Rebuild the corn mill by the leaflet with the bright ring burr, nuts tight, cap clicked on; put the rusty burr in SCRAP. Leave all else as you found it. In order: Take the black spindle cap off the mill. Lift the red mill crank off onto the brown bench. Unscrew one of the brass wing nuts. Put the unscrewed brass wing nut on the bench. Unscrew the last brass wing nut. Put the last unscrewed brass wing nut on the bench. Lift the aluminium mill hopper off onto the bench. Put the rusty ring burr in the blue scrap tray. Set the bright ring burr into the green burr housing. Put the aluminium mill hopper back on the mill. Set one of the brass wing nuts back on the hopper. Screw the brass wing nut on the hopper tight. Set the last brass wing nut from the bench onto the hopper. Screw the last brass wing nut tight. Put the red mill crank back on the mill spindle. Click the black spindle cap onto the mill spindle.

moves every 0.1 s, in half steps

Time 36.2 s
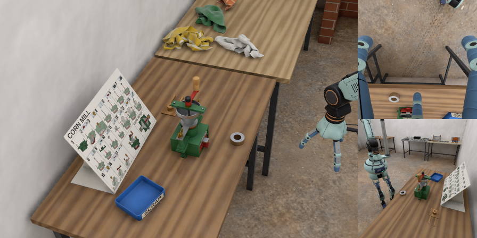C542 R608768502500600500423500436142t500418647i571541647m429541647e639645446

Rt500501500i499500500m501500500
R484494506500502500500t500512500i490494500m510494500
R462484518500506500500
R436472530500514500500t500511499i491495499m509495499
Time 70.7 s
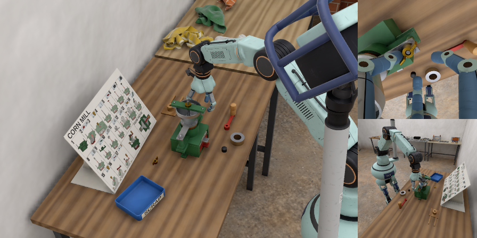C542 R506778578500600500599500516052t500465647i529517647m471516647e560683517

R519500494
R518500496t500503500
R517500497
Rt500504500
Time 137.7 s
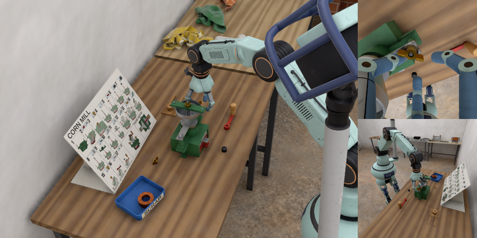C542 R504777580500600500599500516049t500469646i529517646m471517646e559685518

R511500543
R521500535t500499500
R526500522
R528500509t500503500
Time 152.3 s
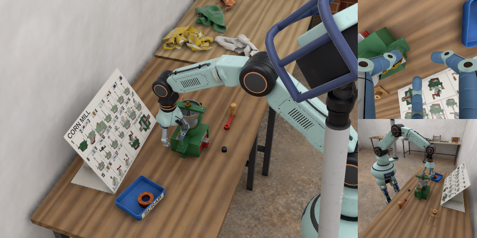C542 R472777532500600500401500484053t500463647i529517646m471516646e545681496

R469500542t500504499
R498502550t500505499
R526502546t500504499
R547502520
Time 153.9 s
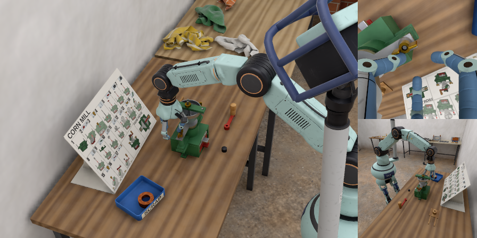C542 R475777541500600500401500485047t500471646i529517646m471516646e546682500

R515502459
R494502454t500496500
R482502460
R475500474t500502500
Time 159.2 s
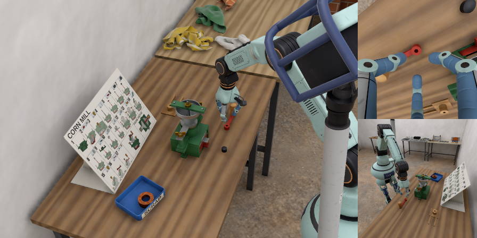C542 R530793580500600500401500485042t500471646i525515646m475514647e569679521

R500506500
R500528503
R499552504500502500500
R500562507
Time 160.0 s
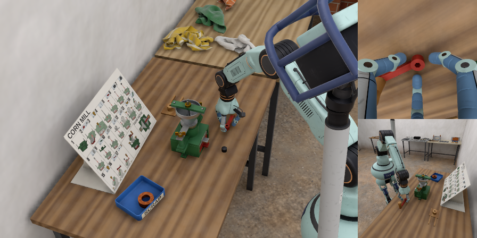C542 R530810581500600500401500486042t500471646i525515646m475514647e565689526

R500506500
hold
hold
Rt500505500i496498500m504498500
hold
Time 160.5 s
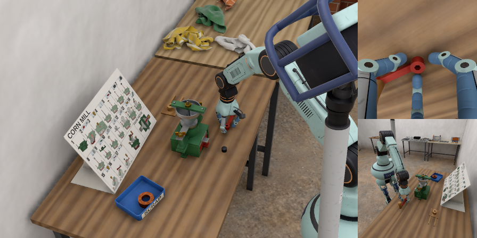C542 R530811581500600500401500486039t500473646i524514646m476513647e565689526

Rt500505500i496498500m504498500
Rt500505500i496498500m504498500
Rt500505500i496498500m504498500
Rt500505500i496498500m504498500
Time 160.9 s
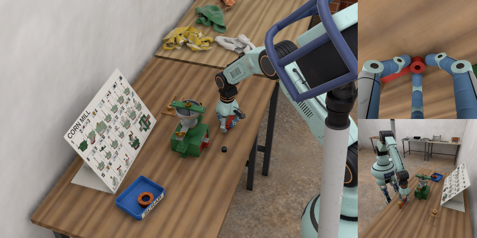C542 R530811581500600500401500486027t500480646i519512646m481511647e565689526

Rt500505500i496498500m504498500
Rt500505500i496497500m504498500
Rt500499500i496497500m504498500
Ri501500500m502499500
Rt500506498i494496497m507496497
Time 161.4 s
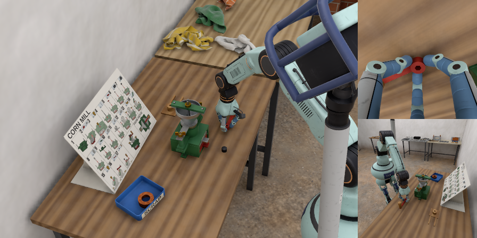C542 R530811581500600500401500486022t500482647i517510647m484509647e565689526

Rt500513495i487493493m513493493
Rt500514494i484491491m515492491
Rt500510495i487492493m512493493
R500488500t500509496
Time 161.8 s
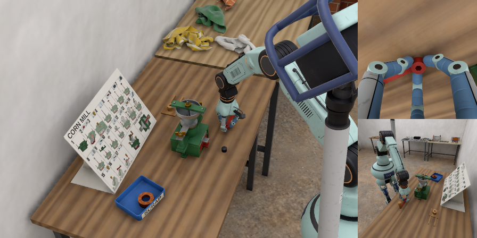C542 R530811581500600500401500486018t500484646i516510646m485508646e565689526

R500468500
R498444499m512494494
R495420496503500500500
R487400491t500511495i488493494m514495493
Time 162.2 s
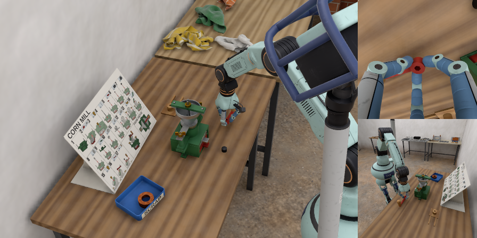C542 R530803581500600500401500486019t500484647i516509646m485508646e567683523

R479390485504498498500t500512494i486492493m516493491
R467390481505498496500t500513493i485491492m517493490
R456394475505498496500t500514493i484490492m518492490
R447400471505498496500
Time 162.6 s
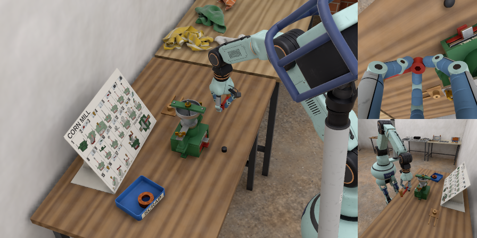C542 R523777577501600504401502485018t500484646i516509646m485508646e569671513

R441404466507500498500
R433410463507500498500
R427412461506498499500
R424420459504498498500
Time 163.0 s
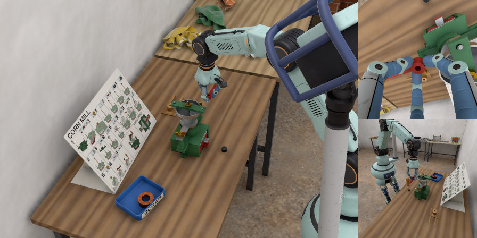C542 R508757569503600509401504484018t500484646i516509646m485508646e566667505

R422426457504498498500
R430438461504498498500
R441454466m519493490
R459478478
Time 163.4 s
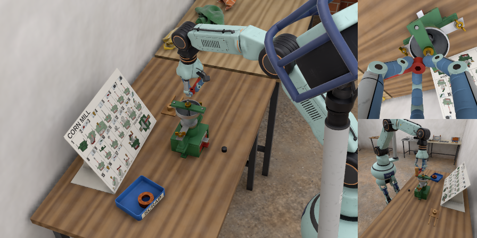C542 R493743561504599511402506483018t500484646i516509646m485508646e560669501

R478504489
R492514497
R500510500
R500502500
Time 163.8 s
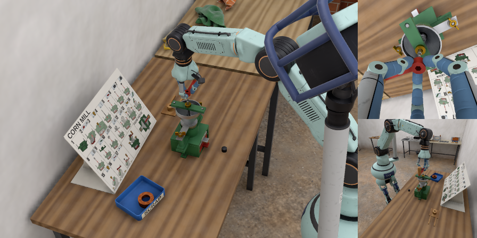C542 R490745559504599511402506483018t500484646i516509646m485509646e558670501

hold
R500498500503500500500
hold
Ri483491491
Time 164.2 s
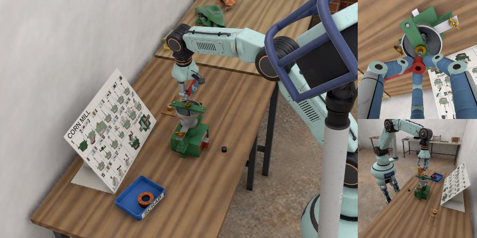C542 R491745559504599512402506483018t500484646i516509646m485509646e558670500

R502508501497498500500
R502524504493492502500
R502534504493492502500
R502530501496496502500
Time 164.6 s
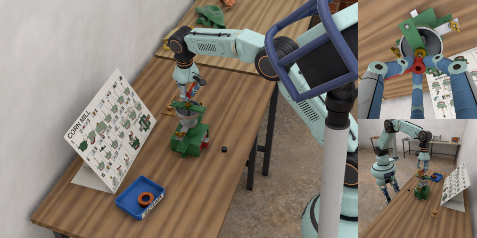C542 R491749560503600508402504479018t500485646i516510646m485509646e558671502

R501524498
R501522498
R500522500
R500522500
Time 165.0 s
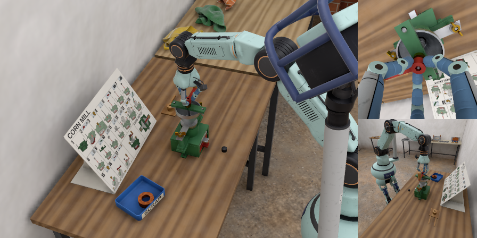C542 R491755560502600508402504479018t500485646i516510646m485509646e557672503

R500516500
R500508500m519493489
hold
hold
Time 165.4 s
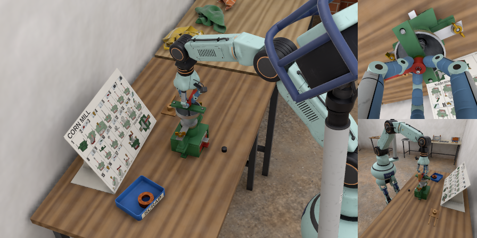C542 R491757560502600508402503479018t500485646i516510646m485509646e557672503

Rt500507497i491495496m510497495
R500500500t500499500i499500500m500499500
R500498500t500498500i502501500m498501500
R500494500t500496500i504502500m497502500
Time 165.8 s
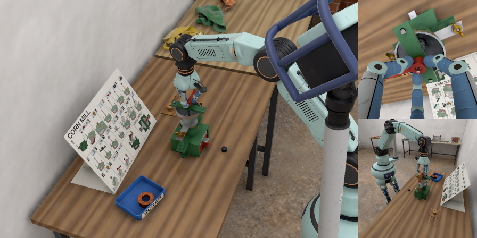C542 R491756560502600508402504479022t500483646i517511646m483509647e557672503

R500478500t500489500i509505500m492505499
R500460500t500488500i509505500m491505499
R509460502500502500500t500491500i505502500m494504500
R523470502498504499500
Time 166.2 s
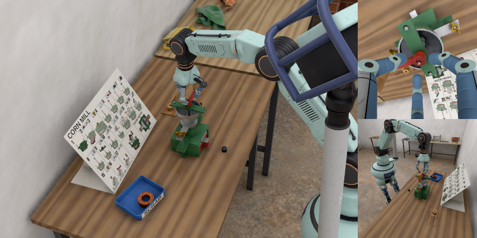C542 R492750560502600508402504479041t500472646i525515646m475514646e558671502

R554488500497510500500
R581510495499516502500
R597530482498522503500
R596552471496526502500m500499500
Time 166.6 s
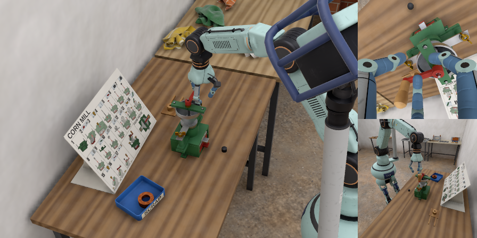C542 R507751558501600506401502490042t500471646i525515646m475515646e568662499

R584574467496532502500
R565590466496534502500
R547602470496532502500
R532608477496532502500
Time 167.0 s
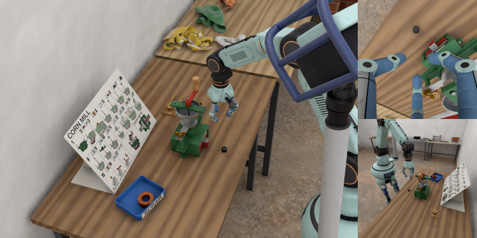C542 R522770551500600503401500514042t500471646i525515646m475514646e573658498

R521614481496530502500
R512608487497526500500
R506588492497518500500
R502564497497512500500
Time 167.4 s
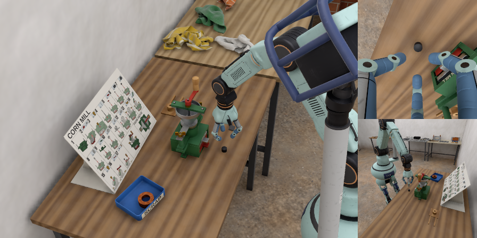C542 R525792548500600501406500533042t500471646i525515646m475514646e567666505

R500542500
R500524500502502501500
R500512500
hold
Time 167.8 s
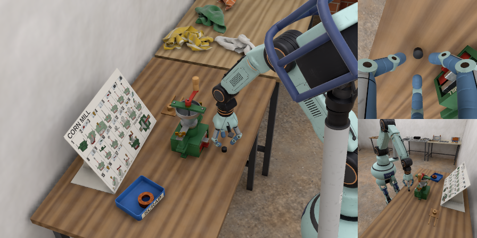C542 R525799548500600500407500536042t500471646i525515646m475514646e565669507

hold
hold
R500516500
R499534502
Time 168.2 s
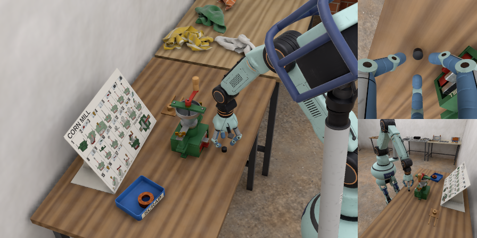C542 R525801548500600501407500536042t500471646i525515646m475514646e565670508

R499540502
R499534502
R500532500
R500526500
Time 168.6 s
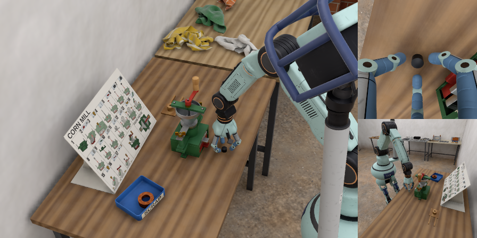C542 R525809548500600501407500536042t500471646i525515646m475514646e562675511

R500516500
hold
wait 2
Rt500511500i491494500m510494500
hold
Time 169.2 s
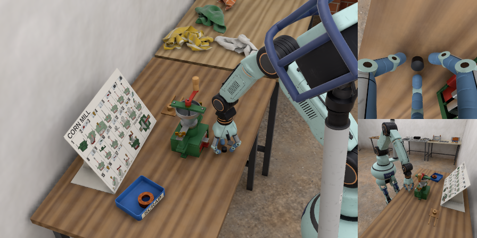C542 R525810548500600501407500536039t500473646i524514646m476513647e561676511

Rt500511500i491495500m509495500
Rt500503499i496498499m505498498
Rt500502500i497499500m502499500
Rt500504499i495497498m506497498
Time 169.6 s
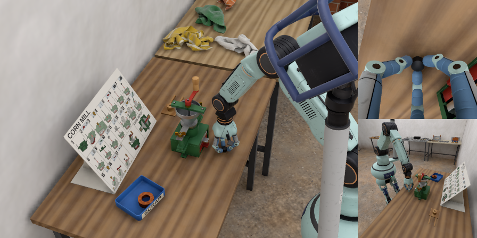C542 R525810548500600501407500536020t500482646i516509646m484509646e561676511

Rt500509497i489494495m511494495
Rt500512494i484491491m517491490
R500486500m516491491
R500458500500496500500
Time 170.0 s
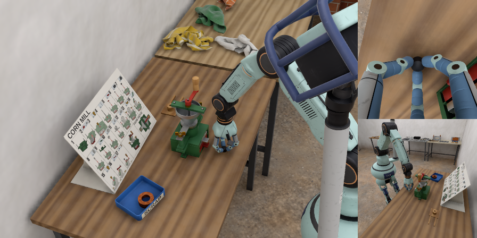C542 R525809548500600501407500536016t500484646i515508646m486508646e561675511

R500424503498486499500
R497396508498474499500i486492492
R491380516500466500500
R486376522500460500500
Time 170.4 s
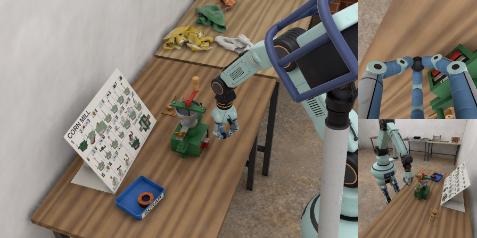C542 R524788550500600501402500519016t500484646i515508646m486508646e568665504

R477380531498458499500
R466386537498460499500
R454394538500466500500
R439396539500474500500
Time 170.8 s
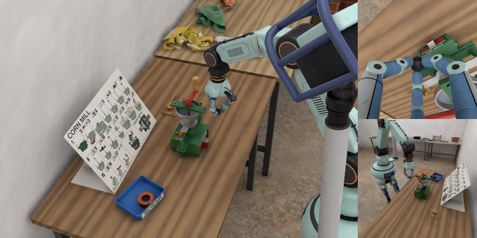C542 R517763558500600500401500490016t500484646i515508646m486508646e572661501

R425408531501486498500
R407418521
R405438504500500500500
R416460490
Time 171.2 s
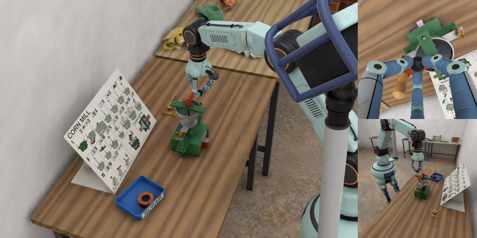C542 R499745562500600500401500483016t500484646i515508646m486508646e563668504

R438484487
R464510488
R486520495
hold
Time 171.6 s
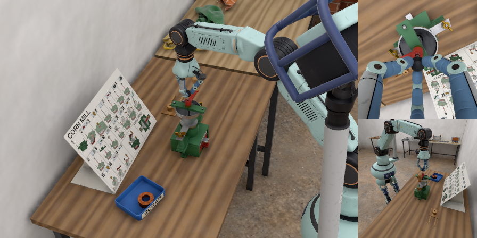C542 R490745560500600500401500484016t500484646i515508646m486508646e558673504

R498502499
hold
hold
R500516503
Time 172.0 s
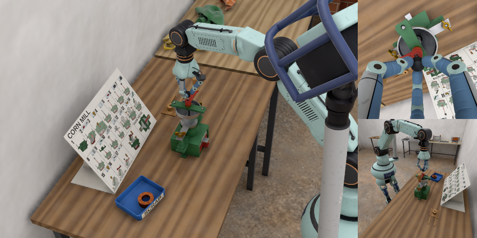C542 R490745559500600500401500484016t500484646i515508646m486508646e558673504

R500530503
R499530502
R500522500
R501514498
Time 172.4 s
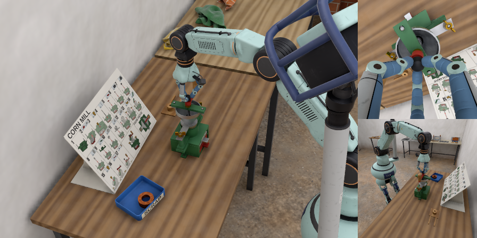C542 R490751560500600500401500484016t500484645i515508646m486508646e557674505

hold
hold
Rt500514493i481491489m520489488
Rt500526484i467483474m533481473
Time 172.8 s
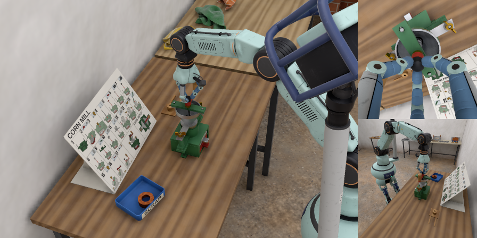C542 R490751560500600500401500484016t500484645i514508645m486508646e557674505

R500502500t500536472i458477456m542476454
R499512502
R499520502m542476454
R500528500
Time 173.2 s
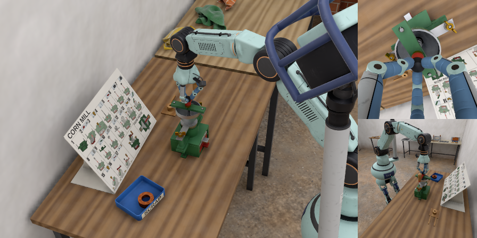C542 R490752560500600501401500484014t500486644i513508644m486508645e557674505

R500534500t500534474i460477458
R497534500
hold
hold
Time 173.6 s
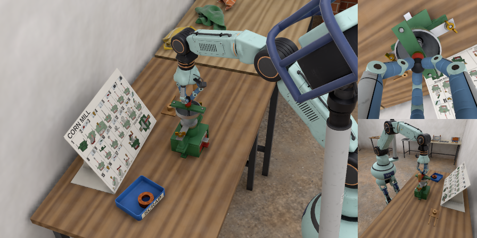C542 R491753560499600501401499484014t500486644i513508644m486508645e557674505

R497516500t500532476i462477462m541477459
R497500500t500528481i466479470m537479467
R499492502t500523486i471482478m532482475
R500486500t500520490i475486483m527485481
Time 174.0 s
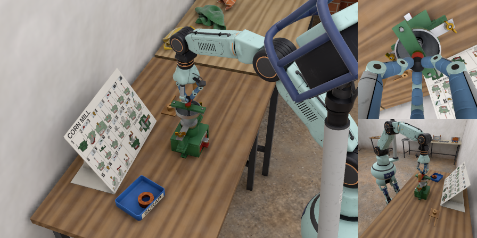C542 R490752560500600500401500484015t500485645i514508645m486508645e557674505

R500486500t500518491i477487485m524486484
Rt500517491i478489486m522487485
Rt500516491i480489487m521488486
Rt500515492i481490488m520489487
R501496498t500511495i486492492m515492492
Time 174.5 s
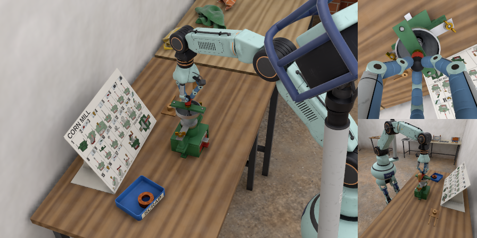C542 R490751560500600500401500484016t500484645i514508645m486507646e557674505

R501502498t500504499i495497498m505497498
R500508500t500499500i501500500m499500500
R500508500t500497500i502502500m498501500
R500508500t500495499i504502499m496502499
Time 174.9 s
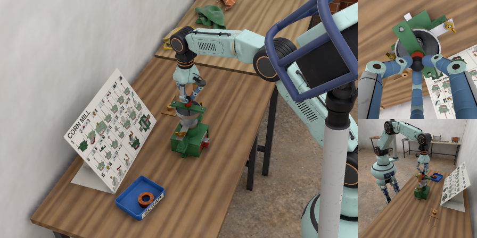C542 R490752560500600500401500484020t500482646i516508646m484508646e557674505

Rt500482500i515509500m484510500
R500498500t500472501i526515501m474516500
R501476498t500471500i527516501m473516500
R502454497t500481500m482511500
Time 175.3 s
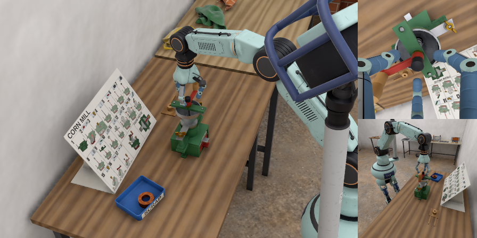C542 R490750560500600500401500484070t500456647i537521647m463521647e557674505

R512432491
R526422482i503502500m497502500
R546426464
R560442455
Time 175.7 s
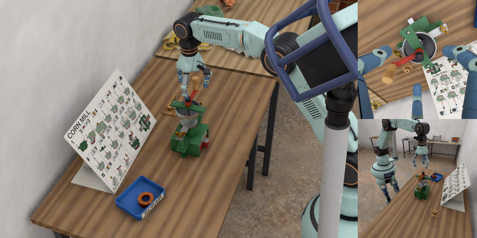C542 R494737557500600500401500484089t500447646i546526646m454526647e564665500

R556458457
R541476468
R519490484
hold
